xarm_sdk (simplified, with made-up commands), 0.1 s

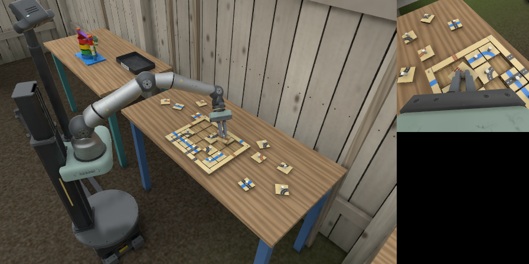R 720 -149 871, -2 -67 -74, -100 4 -1, 10. Base. Camera 285 -1169 1809, 22 74 -64, 96 -28 0
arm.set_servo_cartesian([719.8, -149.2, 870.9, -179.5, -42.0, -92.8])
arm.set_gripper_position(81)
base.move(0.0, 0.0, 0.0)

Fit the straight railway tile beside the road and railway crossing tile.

arm.set_servo_cartesian([714.7, -85.8, 870.3, -180.2, -41.8, -99.9])
arm.set_gripper_position(2)
